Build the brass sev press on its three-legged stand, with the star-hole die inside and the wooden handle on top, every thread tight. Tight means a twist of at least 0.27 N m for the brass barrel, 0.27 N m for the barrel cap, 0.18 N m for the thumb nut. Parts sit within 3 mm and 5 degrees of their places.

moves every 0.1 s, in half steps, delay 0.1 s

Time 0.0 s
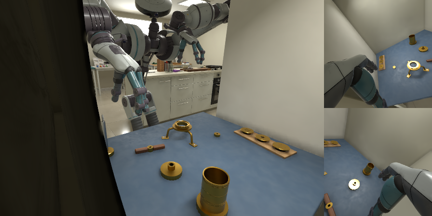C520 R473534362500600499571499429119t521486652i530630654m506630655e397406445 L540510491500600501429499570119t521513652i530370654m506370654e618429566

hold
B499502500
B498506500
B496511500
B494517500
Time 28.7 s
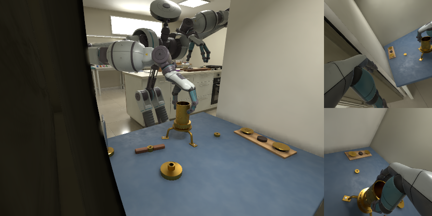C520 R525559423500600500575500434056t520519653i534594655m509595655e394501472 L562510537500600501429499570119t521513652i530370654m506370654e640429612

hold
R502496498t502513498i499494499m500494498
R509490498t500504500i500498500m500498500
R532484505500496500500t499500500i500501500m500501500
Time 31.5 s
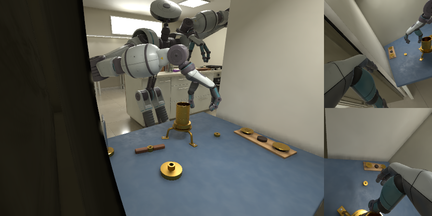C520 R545556418499600500598501481060t527523653i534603655m509603655e416519464 L563510538500600501428499570119t521513652i530370654m506370654e640429613

R436504476498486500500t491489500
R432504504500486500500t496485500
R439504526500486498500t502483501
R456502546500488500500t505487501
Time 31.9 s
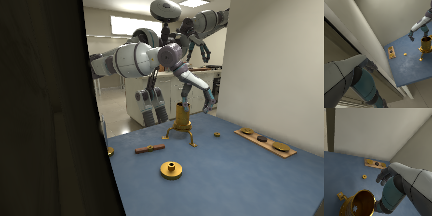C520 R533557414500600500600500492067t512516652i534603655m509603655e407514467 L562510537500600501429499570119t521513652i530370654m506370654e640429612

R472500553500490500500t508493501
R488500536502494500500t509498500
R498500512t509502500
Rt506504500
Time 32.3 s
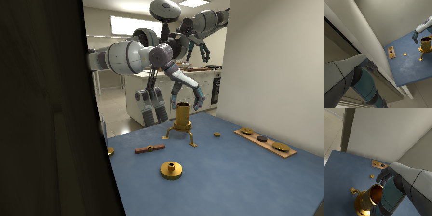C520 R527557423500600499600500498078t520505653i534603655m509603655e401510470 L562510538500600501429499570119t521513652i530370654m506370654e640429613

Rt504505501
R503500505500498500500t502507501
R511500527500494500500t501507501
R523500546500490500500t501508500
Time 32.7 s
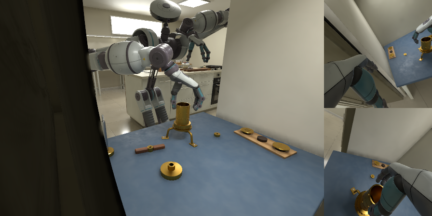C520 R528557423499600499600501499077t523506653i534603655m509603655e401510470 L562510537500600501429499570119t521513652i530370654m506370654e640429612

R540500545500488500500t501510500
R554500534500488498500t500512500
R570500517500488500500t497512500e562544478
R578500500500488500500t495512500e579548474
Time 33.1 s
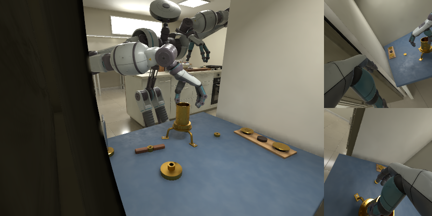C520 R536557432500600500600500507072t526511653i534603655m509603655e409516467 L562510538500600501429499570119t521513652i530370654m506370654e640429612

R564502467500486500500e581542474
R540504439500486500500t497500500
R501498427500488500500t499495500
R467498434500488500500
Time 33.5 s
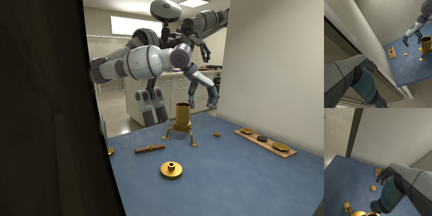C520 R548558424500600500599500517065t521518653i534603655m509603655e423523462 L563510537500600501429499570119t521513652i530370654m506370654e640429612

R442498457498488500500t500496500
R430500485498488500500t500497500
R430500514500488500500t501497500
R439502536500488500500t503496500
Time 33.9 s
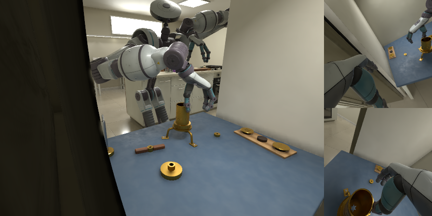C520 R535557416500600499597500526068t518515653i534603655m509603655e416519465 L562510537500600501429499570119t521513652i530370654m506370654e640429613

R456502554500488500500t507496500
R474500564502488500500t509500501
R495498571502488502500t509504501
R518500569502488502500t506507501
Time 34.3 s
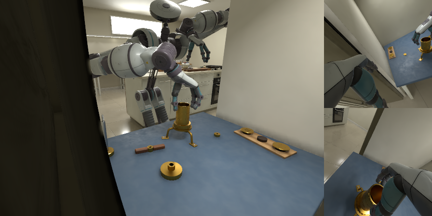C520 R527557427500600499594500535077t521506653i534603655m509603655e406515468 L562510537500600501429499570119t521513652i530370654m506370654e640429612

R543502560502488500500t503508500e518512494
R560502545502488500500t500507500
R570500515502488500500t498505500
R573502485502488500500t496501500
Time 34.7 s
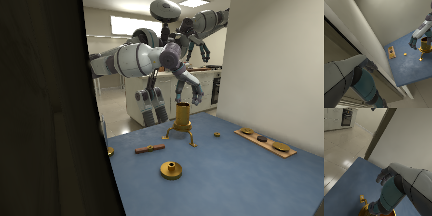C520 R536557438500600499590501544069t526514653i534603655m509603655e415520465 L562510538500600501429499570119t521513652i530370654m506370654e640429612

R555500452500488500500t496499500
R529502432500488500500t496498500
R493500429500488500500t498497500
R460502438498488500500
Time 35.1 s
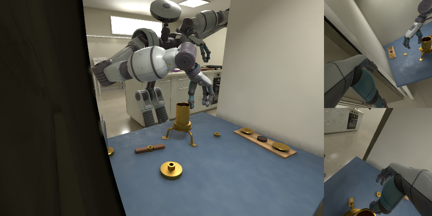C520 R546558428500600500586500551068t522515654i534603655m509603655e430525461 L563510538500600501429499570119t521513652i530370654m506370654e640429612

R436500462498488500500
R429500489500488500500t501497500
R432500514500488500500
R442500531500488500500t506498500e442474514
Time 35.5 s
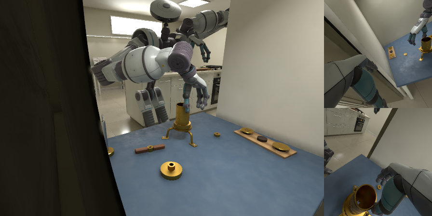C520 R533558421500600500580500559071t516512653i534603655m509603655e422522463 L562510537500600501429499570119t521513652i530370654m506370654e640429612

R466500526t508501500
R489498514t508504500
Rt505505500
Rt504506500
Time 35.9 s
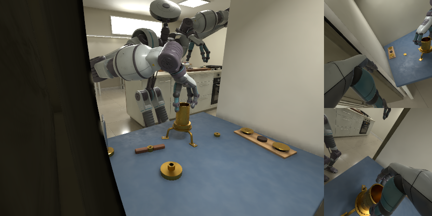C520 R526558424500600500578500563076t521507653i534603655m509603655e417520464 L562510538500600501429499570119t521513652i530370654m506370654e640429612

Rt502503500i500499500m500498500
R500502502t499503501i500495500m500495500
R498502502i500492500m500491500
R498504500500502500500t499502500i500490500m500490500
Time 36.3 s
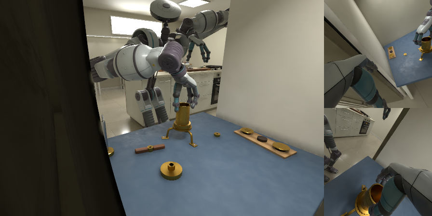C520 R526558424500600500578500563072t522508653i534600655m509600655e417520464 L562510537500600501429499570119t521513652i530370654m506370654e640429612

R498504498t500501500i500489500m500489500
R497504497500502500500t500499500i500489500m500489500
R497504497500502500500t500506500i500499499m500500499
R495504497500504500500t501518499i499495498m500495497
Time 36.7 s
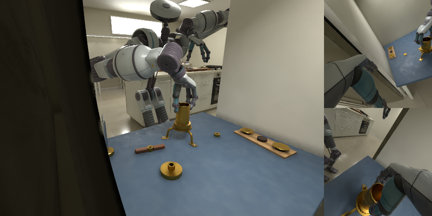C520 R526559424500600500579500562060t522508653i534589655m509589655e416520464 L562510538500600501429499570119t521513652i530370654m506370654e640429613

R493506494500506500500t501528497i499491497m499491496
R493506494500508500500t502526497i499488498m499487497
R495506495500518500500t502526497i498484497m499484496
R495506495500548502500t503525497
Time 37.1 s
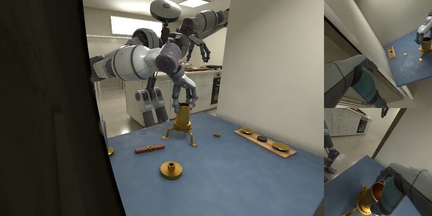C520 R525559423500600500581500558056t520514653i534591654m509591654e414519465 L562510538500600501429499570119t521513652i530370654m506370654e640429613

R495506495500576502500
R493506494498586500500t505525497
R493506494498584500500
R493506494498562500500t509525497i498486497m499483495
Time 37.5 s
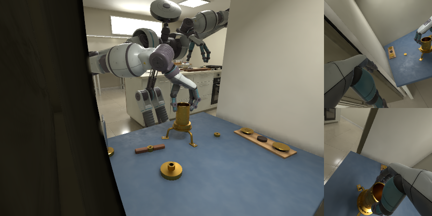C520 R525559424500600500599500511055t516515653i534589654m509592655e400509470 L562510538500600501429499570119t521513652i530370654m506370654e640429613

R495506495498532500500
Rt514524497m499481494
R493504492500506500500
Rt516525497
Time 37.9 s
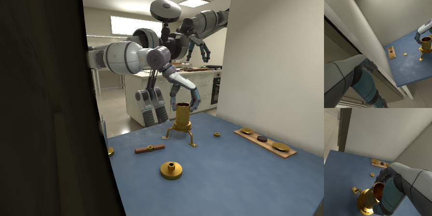C520 R525559424500600500600500492054t514516652i536588654m510592655e398507471 L562510538500600501429499570119t521513652i530370654m506370654e640429612

Rt513523498m499483495
Rt507511500i498494499m499491498
R493502494t499500500i499500500m500499500
Rt500499500i500501500m500501500
R493500494
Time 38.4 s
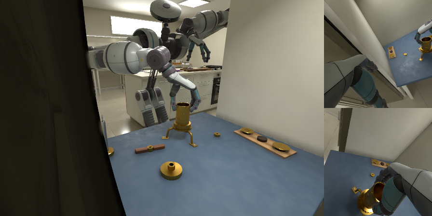C520 R525559424500600500600500492057t513515652i536590654m510594655e397506471 L562510538500600501429499570119t521513652i530370654m506370654e640429612

R495490495t500499500i500499500m500499500
R497474495t500498500i499499500m500499500
R489452494500506500500t501495500i499503499m500503499
R477434491500510500500t504493500i499511499m499509498
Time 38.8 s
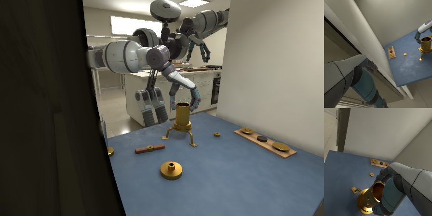C520 R525556423500600500599500490061t513514652i537594655m510596656e397504471 L562510537500600501429499570119t521513652i530370654m506370654e640429612

R451432481500520500500t506495500i498512499m499511498
R419446469500534500500t505498501i497509500m499507500
R397468458500542500500t504501501i498502501m500501501
R389486456500546500500t502503501e439358557
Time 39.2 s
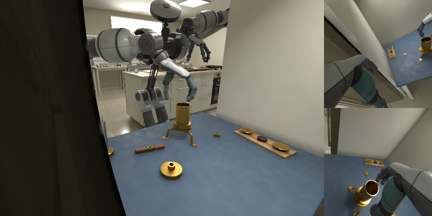C520 R512543418500600500596500471079t519508653i534607654m509607654e385484478 L562510537500600501429499570119t521513652i530370654m506370654e640429612

R387498454500548500500i500498500m500498500e453372558
R388500452500548500500
R388502452500548500500
R385500453498548502500
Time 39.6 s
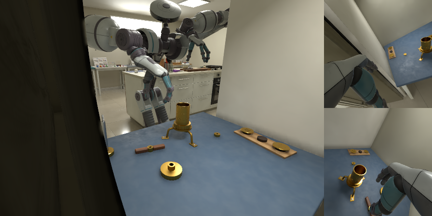C520 R488543408500600501580500440074t521511654i534605654m509605654e377460490 L562510538500600501429499570119t521513652i530370654m506370654e640430613

R383500453500548502500
R385500453500548502500
R389500454500548502500
R391502454498546502500
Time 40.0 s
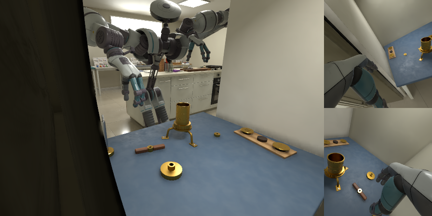C520 R463543398500600501554501416074t521511654i534605654m509605654e376446498 L562510538500600501429499570119t521513652i530370654m506370654e640430613

R402502459498542502500
R419504467500534502500
R446512476500522502500
R476524489500510502500
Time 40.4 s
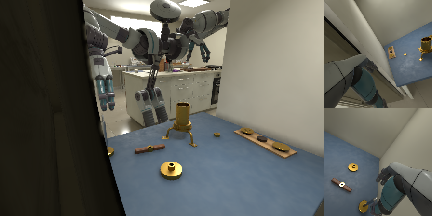C520 R444543390500600500528500404074t521511654i534605654m509605654e376441500 L562510538500600501429499570119t521513652i530370654m506370654e640429613

R495522497
hold
R502502500
hold
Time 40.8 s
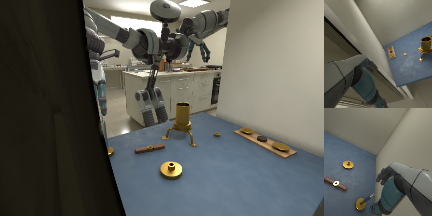C520 R442546389500600500526500403074t521511654i534605654m509605654e376442499 L562510537500600501429499570119t521513652i530370654m506370654e640429612

hold
hold
hold
R500502498
hold
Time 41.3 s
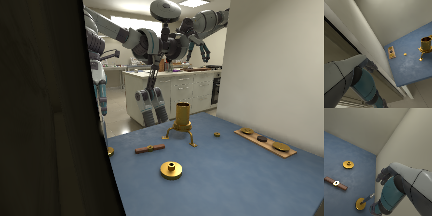C520 R442546389499600500526500403074t521511654i534605654m509605654e376442499 L562510537500600501429499570119t521513652i530370654m506370654e640429612

hold
R500502500t501498500i500499500
R502514500t501502500i500496500m500496500
R502530498500500498500t500506500i500492500m500493500
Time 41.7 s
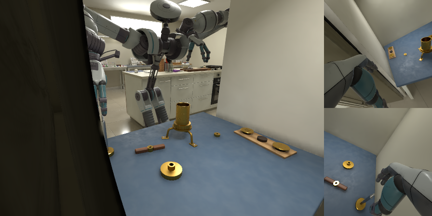C520 R442548389499600500526500404073t521511654i534604654m509604654e376443499 L562510538500600501429499570119t521513652i530370654m506370654e640429612

R500550498t500509500i500490500m500490500
R498564498t500510500i500489500m500489500
R500568500t500510500i500489500m500489500
R500560500t500510500i500489500m500489500
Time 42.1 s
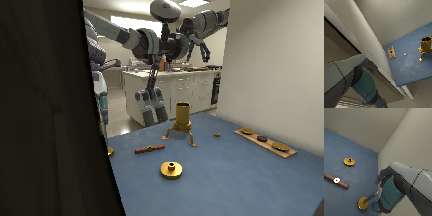C520 R442560389500600501526501404048t522522654i534590654m509591655e377449495 L562510537500600501429499570119t521513652i530370654m506370654e640430612

R500544500t500510500i500496500m500494500
R500530500t500510500i500496500m500495500
R500514500t500504499i500496500m500496500
Ri500499500m500499500
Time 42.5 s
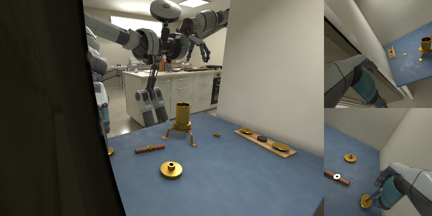C520 R442567389500600501526500404030t522533654i534583655m509583655e377453493 L562510537500600501429499570119t521513652i530370654m506370654e640429612

Rt500505499i500498500m500497499
Rt500501500m500499500
Rt500503500i500497500m500497500
Rt500503500i500495500m500496500
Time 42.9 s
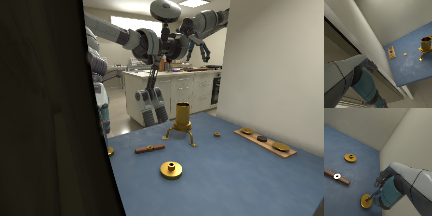C520 R442567389500600500526500404026t522535653i534581655m509581654e377453493 L562510538500600501429499570119t521513652i530370654m506370654e640429612

R500502500m500495500
Rt500503500i500495500m500495500
Rt499503500i500495500m500495500
Rt499503500i500495500m500495500
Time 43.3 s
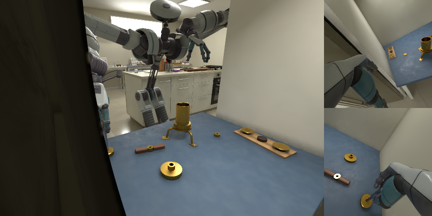C520 R442567389500600500526500404016t522539653i534575655m509575654e377453493 L562510538500600501429499570119t521513652i530370654m506370654e640429612

Rt500503500i500495500m500495500
Rt500501500i500495500m500495500
Rt500498500i500495500m500495500
Rt500498500i500494500m500495500
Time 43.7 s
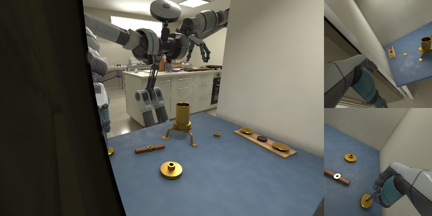C520 R442567389500600500526500404008t521540653i534569655m509568655e377453493 L562510538500600501429499570119t521513652i530370654m506370654e640429612

Rt500503499i500499499m500499499
Rt501513497i499496498m500496497
Rt502522493i498493496m499493495
R500498500t502517495i498493497m499493497
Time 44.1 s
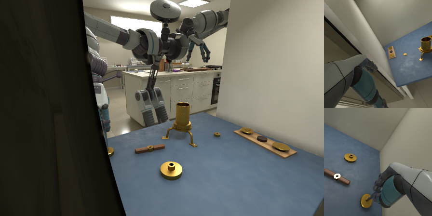C520 R442567389500600500526500404002t522543652i534566654m509566653e377453493 L562510537500600501429499570119t521513652i530370654m506370654e640429612

R500482500m499493497
R504462501t501515495i498492497m500492496
R519438508498502500500t501518494i498491497m500491496
R539422518500504500500t501520493i498489496m499490495
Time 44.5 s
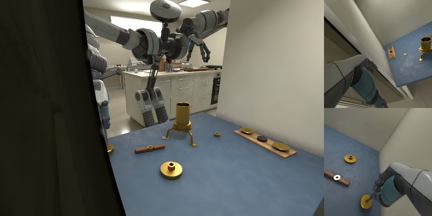C520 R444561389500600500526500403001t523545652i533566654m509566653e377449495 L562510537500600501429499570119t521513652i530370654m506370654e640429612

R560414527500506500500t501521493
R571414529500506500500t501522492i497488495m499489494e496488509
R575416530500508500500t501522492i497489496
R577416531502508500500
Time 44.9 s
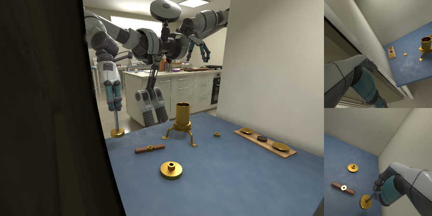C520 R458543395501600499521499402000t523546652i534565654m509566654e376446497 L562510538500600501429499570119t521513652i530370654m506370654e640429613

R577418533502506500500
R577416533500506500500
R581420533500506500500
R584428536500508500500
